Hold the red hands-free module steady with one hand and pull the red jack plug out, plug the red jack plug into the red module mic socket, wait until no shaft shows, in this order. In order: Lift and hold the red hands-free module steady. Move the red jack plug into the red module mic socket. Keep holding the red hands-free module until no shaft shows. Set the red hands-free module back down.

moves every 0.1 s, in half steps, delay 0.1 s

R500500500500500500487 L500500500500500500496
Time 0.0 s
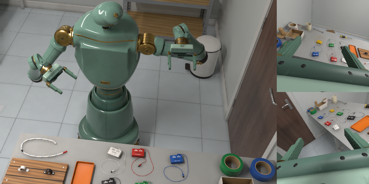C546 R429817562583529452448510415110e368860627 L572773556499533406400503502110e610813630

R510498492507500497500 L493508489504500500500
R527498479516502493485 L482522472510500499497
R544498459527506491500 L472536447517500499500
R558498444538508488486 L463544423523502500496
R569498439542508486500e549484417 L454552415528502501500
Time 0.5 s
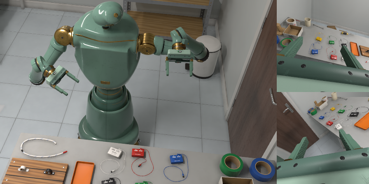C546 R437817556583531454446525420071e370859620 L567778547499542409400503502099e611807629

R572496441542510486487e559484421 L447560418528500501496
R572496448542512489500e560482429 L442566426528500501500
R573496454542512489487 L438568438528502501496
R574496457543512487500 L436570448526502500500e462428436
R573498458543512487486 L434572454525502501496e454444429
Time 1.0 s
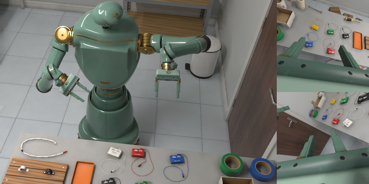C546 R457816541584538461445561442044e385854599 L552795526499565424400502503091e606780617

R571496457542512489500 L433572463527502502500e452454430
R570496456543514491496e552464455 L435570472528500501500e447464427
R571494454543516491500e543458458 L438566475528500501500
R570496452543516491500e541454460 L440562475528502501500
R568496451543516491500e547452463 L442558471528502501500
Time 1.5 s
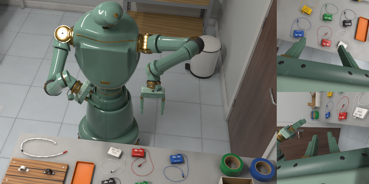C546 R477816529584545469448583479026e401845586 L535815517499582443400501503087e592768597

R568496451543516491500e548450464 L443552467526500500500
R559494459536514494500e546456472 L450540471523500500500
R542496470526512495500e539468482 L464528478516502501500
R527496484514508497500e526482493 L480514487509502501500
R510496495506504499500 L490504496
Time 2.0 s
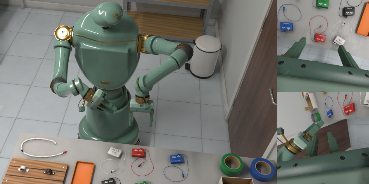C546 R492816518583550475452587513026e413833578 L523826509499592462400501504087e576767581

hold
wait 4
R499498502 L501498503
hold
hold
hold
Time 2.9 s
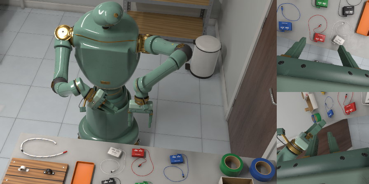C546 R492815517583550474452587515026e414832578 L522827509499593462400500504087e574767580

R499504502 L500502500
R500514500e484508492 L500514500e490492501
R500528500e473520486 L500528500502500501500e486494500
R498540499e473532483 L498538499e488506500
R498548499e475540484 L498546499e490514496
R500554500e476544485 L499552502e490520494
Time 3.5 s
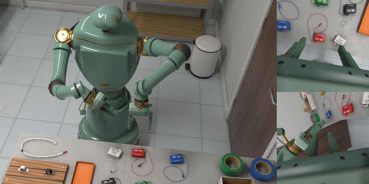C546 R492823517583550474452587515026e408839575 L522834508498593463400500504087e572768579

R500546500501500498500e481542486 L500546500e493524493
R500540500e484540483 L500540500e497524493
R501538503e487540483 L499538502e497526493
R499536502e487540483 L499536502503500499500e499528494
R499536502e487540483 L499536502e499528494
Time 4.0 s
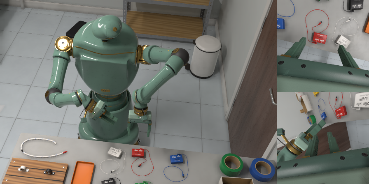C546 R492836517583550474453587516026e403851570 L522847508498593463400500504087e571775578

R501540503e487540483 L499538502500500500500e499526494
R501540503502498501500e489540484 L501538503e499526494
R499536502e490538482 L501536503e499526494
R499538502500500500500e487540483 L499538502e499528494
R501538503e486540482 L499536502e499528494
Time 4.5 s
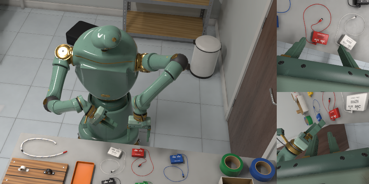C546 R492845516583550475452586516026e401860567 L522857508499593463400500504087e571781577

R501538503e487540483 L501536503e498526496
R501532503e488536481 L501532503e497524498
R500526504e488532478 L498526503e497522501
R500516504497500501500e489522479 L498516503498500499500e497516505
R500504504e491506488 Le496502507
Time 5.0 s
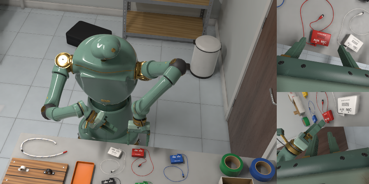C546 R492855517583550475452587516026e397870561 L522866508499593463400500504087e570788576

L501496503
hold
hold
hold
L504518498499502502500e509516489
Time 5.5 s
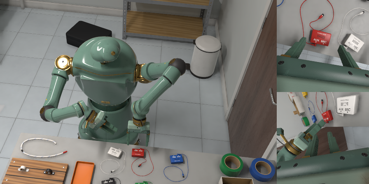C546 R492856517583550474452587515026e396871560 L522867509499593463400500504087e570788577

L507536493499504502500e517532480
L510544487e520540475
L508540486500502500493e520542475
L504534490500502500500e516538477
L501530494500502500496e512534481
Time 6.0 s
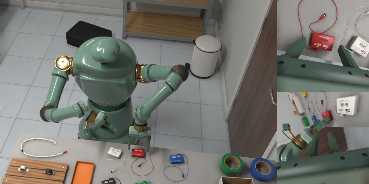C546 R492856517583550474452587515026e396870560 L524875506498593463400500506080e574796572

L500522496e510526487
L499512497e508520491
L500504500
hold
hold
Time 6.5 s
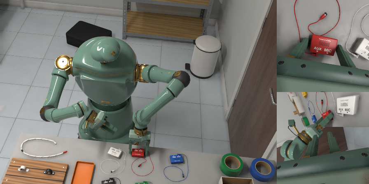C546 R492856517583550474452587515026e396871560 L524880505497593463400500507076e576802569

L500498500500500500460
L499498502500500500460
L499498502500500500460
L499498502500500500490
L500498500498500499490
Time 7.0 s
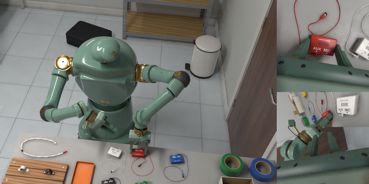C546 R492856517583550474452587515026e396871560 L524881504497593463400500507065e576802569

L500498500498500499490
hold
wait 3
R504502500 L501492503
R510504499 L501484503502498501500
R513506498 L499480502505488503500e503504499
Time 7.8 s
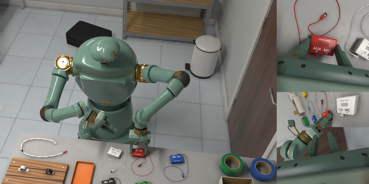C546 R493856517583550474452587515026e396871560 L524880504498593462400500507065e576802569

R517510496 L497482501508478505500e500510493
R519512496 L496486500510468506500e492504490
R518510497 L494486501514462508500
R517510499 L494488501515456510500e485502486
R518510497 L494490501517452511500e490514482
